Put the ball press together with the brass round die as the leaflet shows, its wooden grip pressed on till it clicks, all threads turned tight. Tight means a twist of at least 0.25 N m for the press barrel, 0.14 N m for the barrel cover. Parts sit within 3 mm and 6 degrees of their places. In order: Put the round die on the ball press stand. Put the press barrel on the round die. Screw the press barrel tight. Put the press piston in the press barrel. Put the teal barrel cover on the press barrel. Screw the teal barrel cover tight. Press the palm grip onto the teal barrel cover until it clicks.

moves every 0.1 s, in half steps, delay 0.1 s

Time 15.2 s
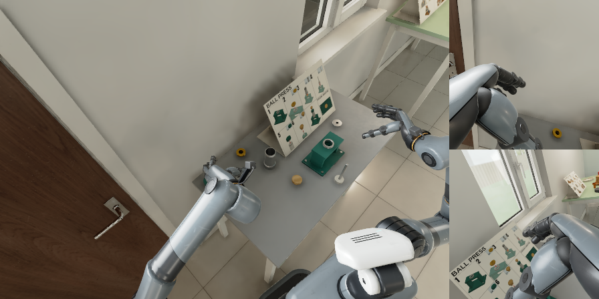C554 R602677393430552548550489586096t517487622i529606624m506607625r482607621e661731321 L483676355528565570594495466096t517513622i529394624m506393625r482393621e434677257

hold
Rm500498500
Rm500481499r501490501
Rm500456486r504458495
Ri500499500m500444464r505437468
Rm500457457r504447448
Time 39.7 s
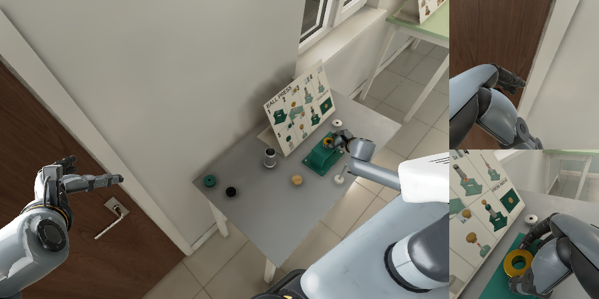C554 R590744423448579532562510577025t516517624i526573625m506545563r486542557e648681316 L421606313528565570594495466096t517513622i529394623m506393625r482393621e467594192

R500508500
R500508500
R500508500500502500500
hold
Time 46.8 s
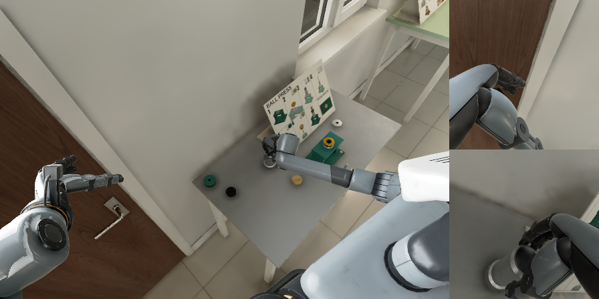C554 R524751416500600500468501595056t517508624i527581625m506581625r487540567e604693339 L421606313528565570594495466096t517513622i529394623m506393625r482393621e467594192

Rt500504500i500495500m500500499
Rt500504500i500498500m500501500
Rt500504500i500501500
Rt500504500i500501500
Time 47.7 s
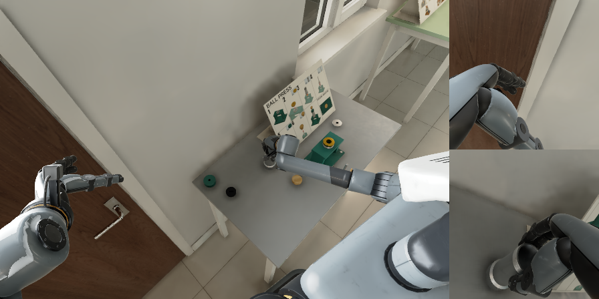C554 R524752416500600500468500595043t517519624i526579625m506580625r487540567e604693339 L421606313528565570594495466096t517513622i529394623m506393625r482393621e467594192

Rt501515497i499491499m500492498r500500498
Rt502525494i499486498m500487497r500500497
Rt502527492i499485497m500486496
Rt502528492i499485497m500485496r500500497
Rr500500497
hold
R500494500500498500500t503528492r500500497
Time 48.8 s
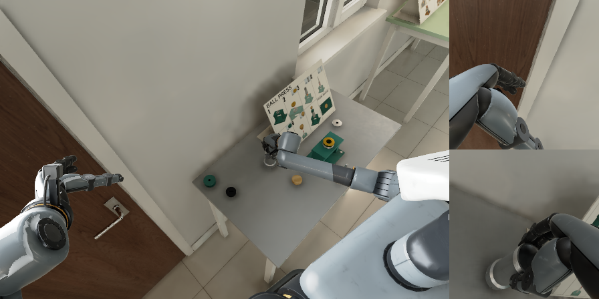C554 R524748416500600500461501592040t516520624i526577624m506578624r487540560e607692340 L421606314528566570594495466096t517513622i529394623m506393625r482393621e467594192

R540450504500444502500e578450539
R546456505500444502500e574444538
R549462508500444500500r500501499
R549464508500444500500
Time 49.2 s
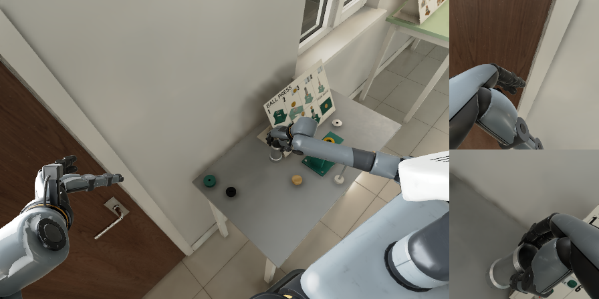C554 R532737417500600500428500570040t516520624i526577624m506578624r487541557e622683347 L421606313528565570594495466096t517513622i529394623m506393625r482393621e467594192

R549464508498444502500
R551466509498444500500
R553466509500444500500
R553468509498444500500
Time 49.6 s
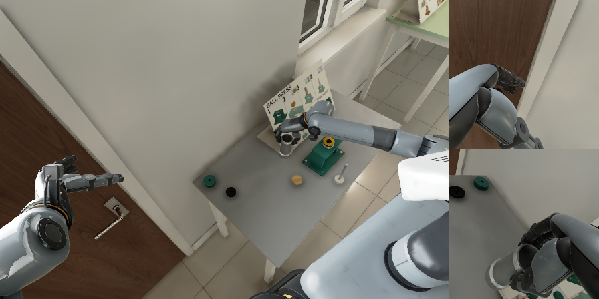C554 R542731418501600500406501534040t516520624i526577624m506578624r486542556e633668355 L421606313528565570594495466096t517513622i529394623m506393625r482393621e467594192

R553466511498444502500
R553466511500444502500
R551468509500444502500
R551470509498444500500
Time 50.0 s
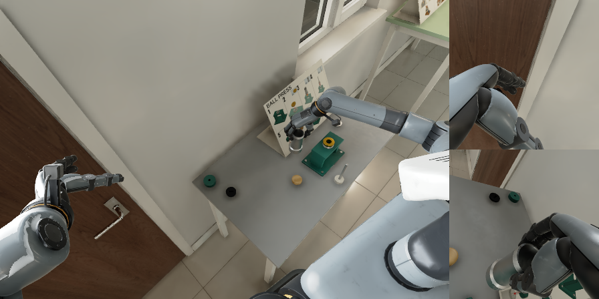C554 R554724420500600501400500493040t516520624i526577624m506578624r486542556e635660359 L421606314528565570594495466096t517513622i529394623m506393625r482393621e467594192

R553468509498444500500
R553468509498444500500
R553470509498444500500
R551470509498444500500
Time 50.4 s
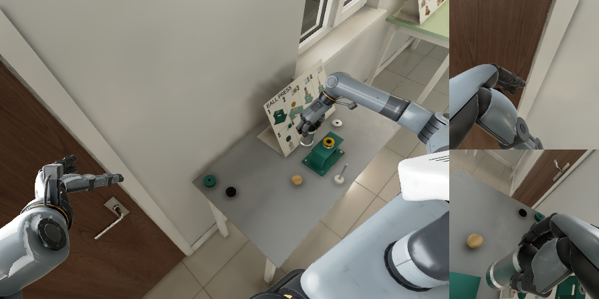C554 R565718422500600500412500453040t516520624i526577624m506578624r486542556e632657363 L421606313528566570594495466096t517513622i529394623m506393625r482393621e467594192

R551472509500446498500
R545474507500452498500
R528482504498470498500
R510490500
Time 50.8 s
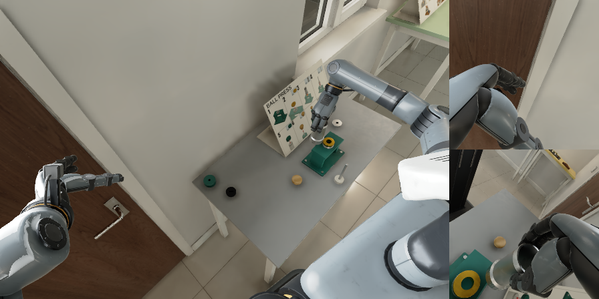C554 R575713424500600501437500422040t516520624i526577624m506578624r486542556e627653367 L421606314528566570594495466096t517513622i529394623m506393625r482393621e467594192

R502496498
R502496498500500500500t504528492m500486497r500501500
hold
R506498499
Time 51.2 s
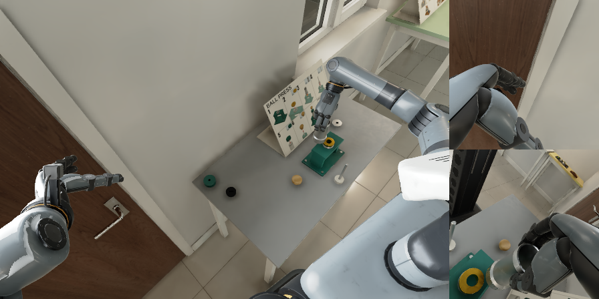C554 R577712424500600500441500419040t516520624i526577624m506578624r486543556e626653368 L421606313528566570594495466096t517513622i529394623m506393625r482393621e467594192

R530500504497500505500
R558502508493500513500
R570506508491500514500
R564510507493500515500
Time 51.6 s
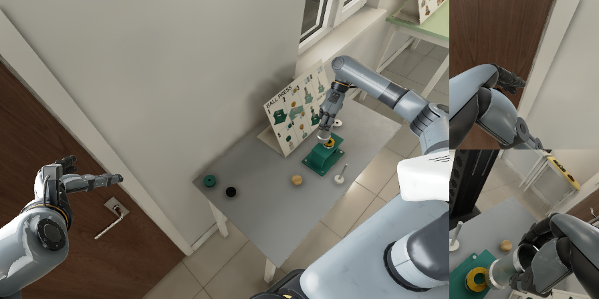C554 R583713425496600498441495419040t517520624i526577624m506578625r486543556e627653367 L421606313528565570594495466096t517513622i529394623m506393625r482393621e467594192

R546514505494500511500
R526514503497500505500
R508506502498500502500
R502498500
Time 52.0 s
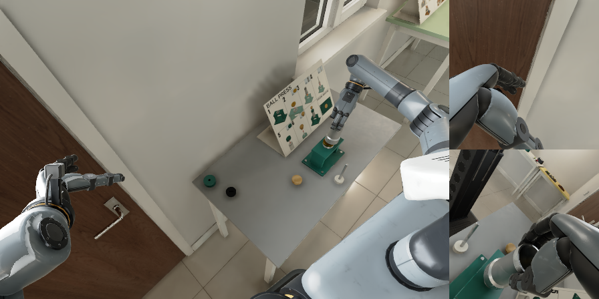C554 R593716426487599493442487420040t517520624i526577624m506578625r486543556e627654367 L421605314528566570594496466096t517513622i529394623m506393625r482393621e467594192

hold
hold
hold
hold
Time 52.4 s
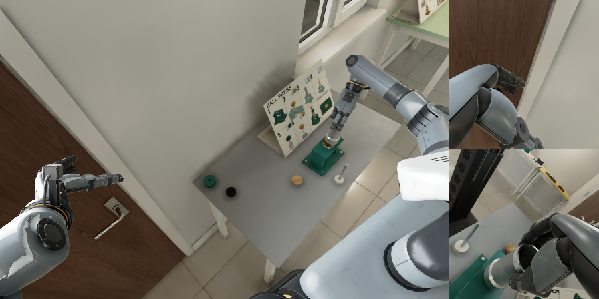C554 R593717426487599492442486420040t517520624i526577624m506578625r486543556e626654368 L421606313528566570594495466096t517513622i529394623m506393625r482393621e467594192

R500498498502500502500
R498498498505502507500
R498500498504502509500
R501502496
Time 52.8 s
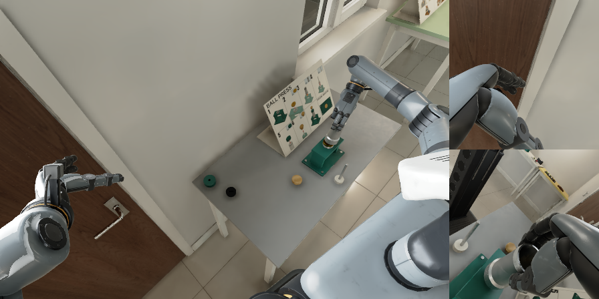C554 R593717426485599494442486420040t517520624i526577624m506578625r486543556e627654367 L421606314528566570594495466096t517513622i529394623m506393625r482393621e467594192

R498504498
R496504497
R496504497
R495500497
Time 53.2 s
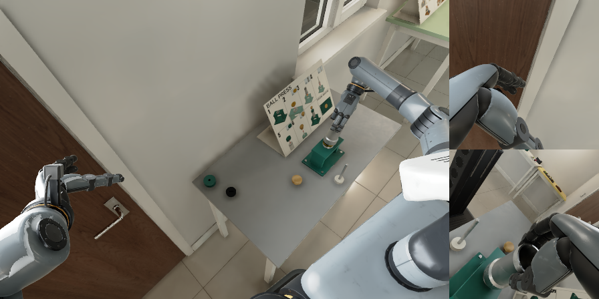C554 R593718426483598495442486420040t517520624i526577624m506578625r486543556e628655366 L421606313528566570594496466096t517513622i529394623m506393625r482393621e467594192

R495498495
R495498495
R495498495500500498500
R495498495503500496500
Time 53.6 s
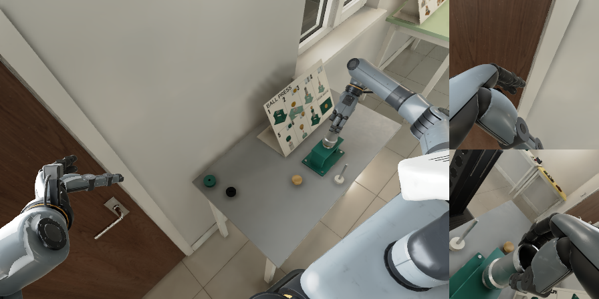C554 R592719425483598495442486420040t517520624i526577624m506578625r486543556e628655366 L421606313528566570594495466096t517513622i529394623m506393625r482393621e467594192

R495500495503500496500
R495500497503500496500
R495500497503500495500
R493500494504500491500
